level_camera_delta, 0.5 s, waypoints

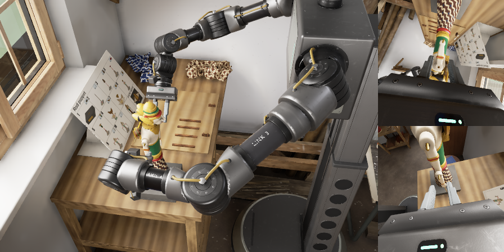R -156 963 1051, -11 66 -74, -99 0 15, 29. L -194 904 817, 14 52 84, -99 0 16, 37. Base. Camera 1941, -3 69 72, 100 5 0

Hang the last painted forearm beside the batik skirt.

R528560540506568491500 L495525479492555532500
